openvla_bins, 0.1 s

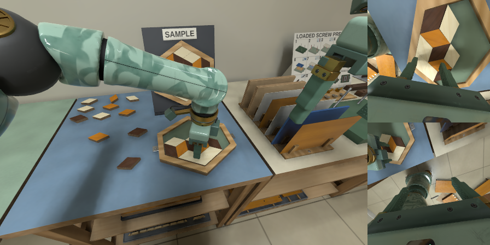R 239 -15 223, 0 73 68, 100 -5 5, 110. L 48 77 448, -1 73 69, 25 -66 71, 55. Base. Camera 420, 0 -73 -68

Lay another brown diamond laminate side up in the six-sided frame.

128 128 128 128 128 128 255 110 129 127 128 125 125 128 128 128 128
